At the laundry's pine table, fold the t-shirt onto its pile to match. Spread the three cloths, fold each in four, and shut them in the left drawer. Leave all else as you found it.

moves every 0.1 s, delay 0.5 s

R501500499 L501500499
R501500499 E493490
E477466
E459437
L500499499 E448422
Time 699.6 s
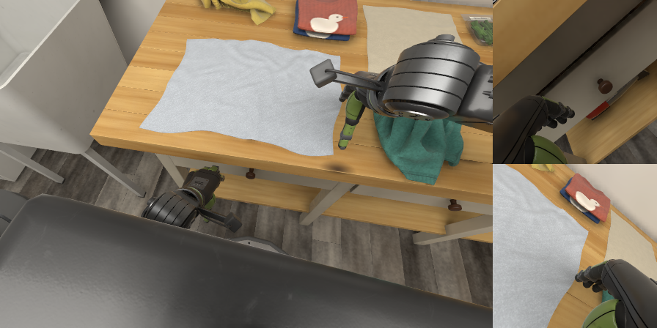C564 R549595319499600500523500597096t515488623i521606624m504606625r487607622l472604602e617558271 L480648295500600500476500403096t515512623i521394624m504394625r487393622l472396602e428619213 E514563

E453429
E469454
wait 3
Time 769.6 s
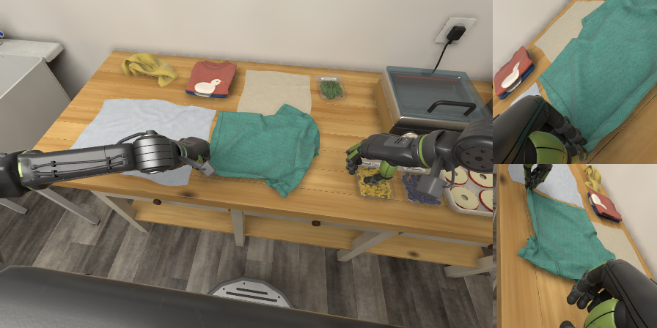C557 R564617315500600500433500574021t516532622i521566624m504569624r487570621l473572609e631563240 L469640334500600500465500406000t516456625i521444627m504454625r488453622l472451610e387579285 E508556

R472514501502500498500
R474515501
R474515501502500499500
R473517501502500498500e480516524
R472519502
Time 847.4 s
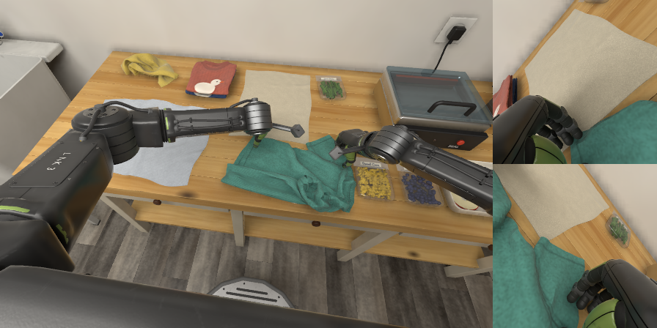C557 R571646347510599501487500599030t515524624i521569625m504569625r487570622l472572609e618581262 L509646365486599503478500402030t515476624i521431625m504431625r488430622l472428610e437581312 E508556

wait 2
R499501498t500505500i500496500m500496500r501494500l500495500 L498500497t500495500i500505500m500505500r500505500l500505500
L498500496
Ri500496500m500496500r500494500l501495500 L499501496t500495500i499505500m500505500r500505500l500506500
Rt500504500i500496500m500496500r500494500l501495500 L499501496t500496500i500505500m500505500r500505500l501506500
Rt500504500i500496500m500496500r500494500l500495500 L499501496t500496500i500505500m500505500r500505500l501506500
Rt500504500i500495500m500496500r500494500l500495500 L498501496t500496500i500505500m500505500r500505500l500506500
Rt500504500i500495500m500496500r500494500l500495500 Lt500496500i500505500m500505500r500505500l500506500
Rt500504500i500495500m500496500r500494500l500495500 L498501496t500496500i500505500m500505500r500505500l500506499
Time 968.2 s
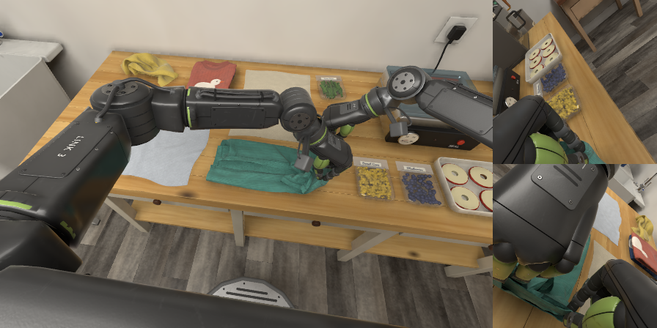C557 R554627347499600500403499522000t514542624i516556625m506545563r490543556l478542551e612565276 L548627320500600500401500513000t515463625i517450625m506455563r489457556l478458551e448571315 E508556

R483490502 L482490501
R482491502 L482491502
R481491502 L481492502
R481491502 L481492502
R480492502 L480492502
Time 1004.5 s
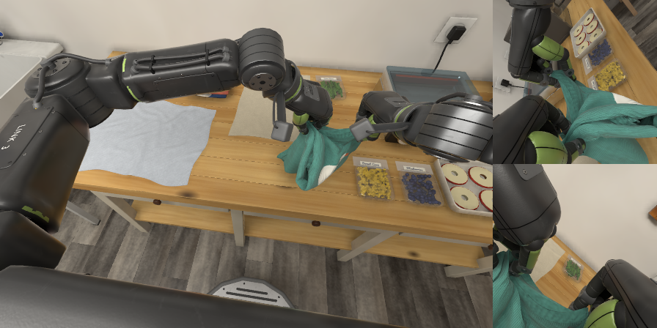C557 R560599334500597526498474597001t512526623i519539621m506545563r490543556l478542551e627555255 L531601334498597525400500491000t520447621i515431625m507455563r490457556l478459551e432562316 E508556

R480507503e488504522 L480508503
R477505505e484505525 L477507504e483500495
R476506505e483507525 L476506505
R475506505e481507525 L475506506
R475506505e480508524 L475506506
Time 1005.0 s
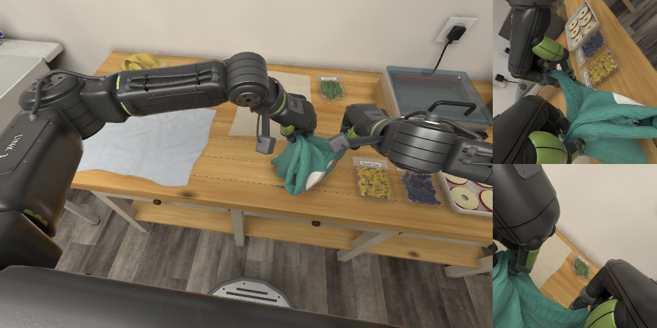C557 R555608335500597526498474597001t512526623i519539621m506545563r490543556l478542551e624560260 L525609335498597525400500491000t520447621i515431625m507455563r490457556l478459551e427568314 E508556

R476506505e480507522 L475506506
R478508505e482507519 L477508505
R480508505 L479509505
R481510506499500500500 L481510505499500500500
R482510506498500500500 L481510506498500500500
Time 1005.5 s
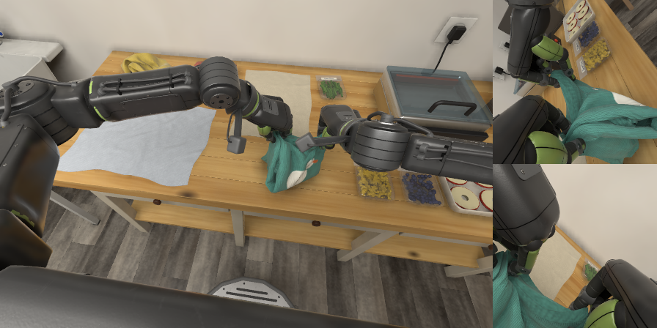C557 R543611338500597526498474597001t512526623i519539621m506545563r490543556l478542551e616563271 L513613338498597525400500491000t520447621i515431625m507455563r490457556l478459551e416568310 E508556

R482511506497500500500 L482512506498499500500
R483512506 L483513506498499500500
R483513507498500501500 L482513507498500501500
R484514507498500501500 L483513507498500500500
R485514507498499500500i507470475e483505510 L484514507498500500500
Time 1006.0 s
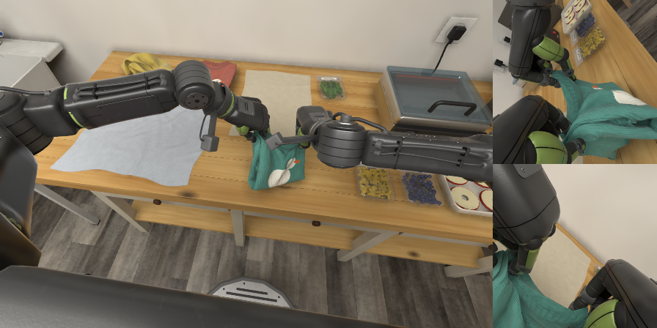C557 R531616342500597525498475597001t512526623i519539621m506545563r490543556l478542551e607566281 L502617342498597524400501491000t520447621i515431625m507455563r490457556l478459551e407569305 E508556

R486515507498499500500e481505510 L485515507498500500500
R487513507e483506508 L486514507
R490512505499500500500 L488512506499500500500
R493509504499500500500 L492508503
R496506502 L495505501499500500500
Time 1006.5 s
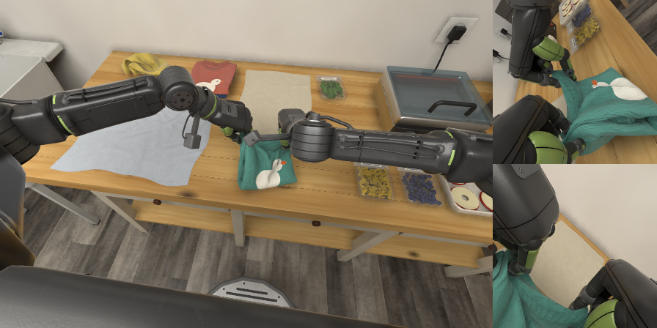C557 R522623346500598520498480598001t512526623i519539621m506545563r490543556l478542551e597571287 L493624346499598520400500490000t520447621i515431625m507455563r490457556l478459551e401571301 E508556

L498503500
hold
hold
hold
hold
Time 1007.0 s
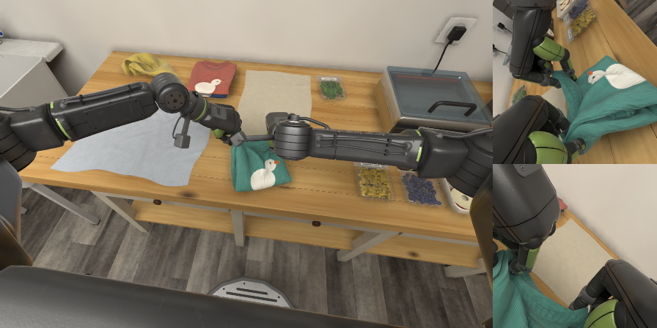C557 R516630349500598518498482598001t512526623i519539621m506545563r490543556l478542551e590574291 L487630350499599517400501491000t520447621i515431625m507455563r490457556l478459551e399573299 E508556

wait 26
Ri507470475
hold
hold
hold
hold
hold
hold
hold
hold
hold
hold
hold
R500502501499499500500 L500501499500499501500
R500504503499498500500 L499504500499498501500
R499507506499497500500 L498507502498498500500
R499510508499496500500 L498510503497497500500
R499513510499495500500 L498512505497497500500
